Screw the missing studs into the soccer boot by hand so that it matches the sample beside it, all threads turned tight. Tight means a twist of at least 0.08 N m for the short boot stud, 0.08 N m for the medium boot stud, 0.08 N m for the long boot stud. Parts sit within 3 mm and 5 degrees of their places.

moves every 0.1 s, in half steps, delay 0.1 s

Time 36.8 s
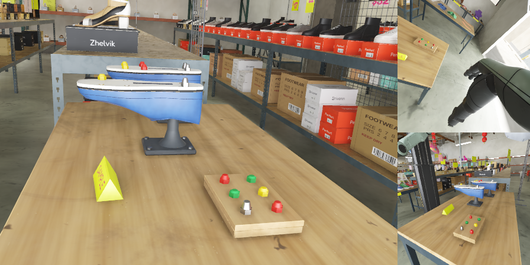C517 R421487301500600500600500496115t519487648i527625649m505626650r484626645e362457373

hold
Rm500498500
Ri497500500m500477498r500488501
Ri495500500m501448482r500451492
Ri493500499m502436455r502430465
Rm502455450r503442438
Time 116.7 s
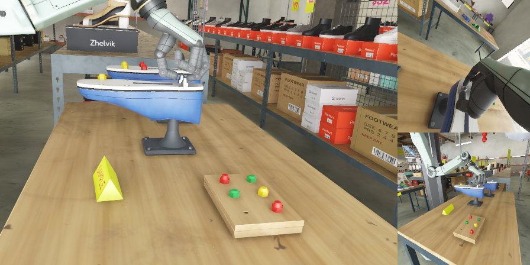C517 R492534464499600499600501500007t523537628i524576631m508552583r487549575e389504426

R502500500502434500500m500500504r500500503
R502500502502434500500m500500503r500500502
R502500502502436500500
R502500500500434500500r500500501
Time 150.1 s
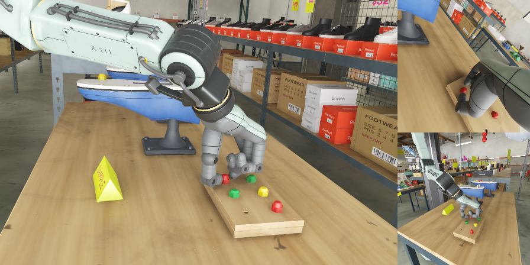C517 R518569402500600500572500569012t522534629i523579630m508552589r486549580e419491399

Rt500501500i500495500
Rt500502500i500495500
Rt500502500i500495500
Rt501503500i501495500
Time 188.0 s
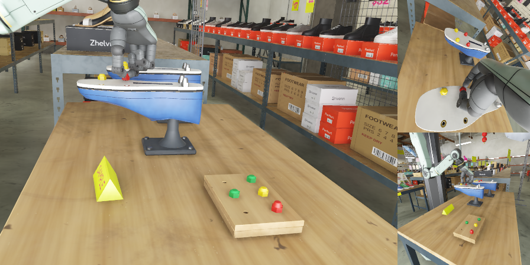C517 R461534462494599487542515590002t522541629i524572631m508553589r487549579e380506418

R498500496500576498500m500500496r500500496
R498500496500572498500t500509495i502488494m500500496r500500497
R496500498500570498500m500500496r500500497
R496500498500570500500t500509496m500500496r500501497
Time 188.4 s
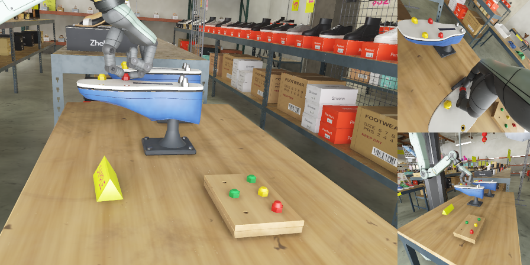C517 R460534461488599493584514552002t523541628i524571631m508553584r487549574e371507416

R496500498500570500500m500500496r500501497
R496500498498570500500
R494500500498572500500m500500497r500501497
R494500500500574500500
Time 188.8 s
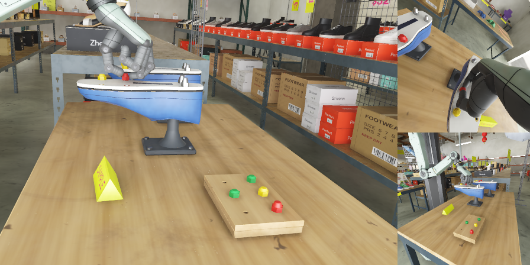C517 R460534461486599500599514500002t524541628i524571631m508553579r487550571e369507416

R496500500500576500500m500501498r500501498
R496500500500572502500
R496500502500544502500
R498500502498514502500
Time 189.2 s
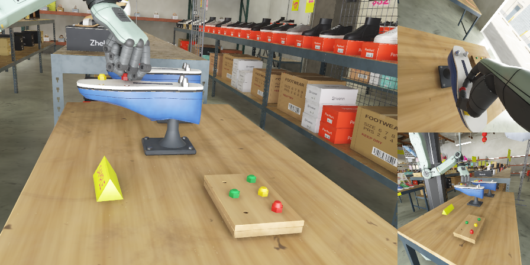C517 R459534461489599508584514447002t524541628i524571631m508554576r487551568e375506421

hold
R498500502500500500500
hold
hold
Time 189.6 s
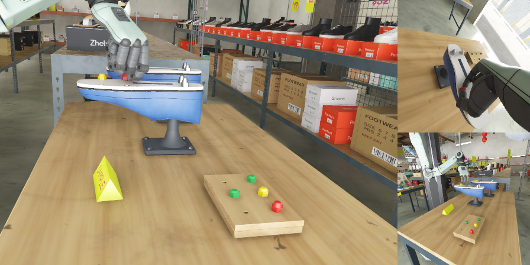C517 R459534461489599508579514441002t524541628i524571631m508554576r487551568e376506422

R498498502500496500500t499507497i502491496r500501499
R498494502500490500500t500502499i501497499r500501500
R500494502500464500500t500499500i500501500r500499500
R502496502500434500500r500499501
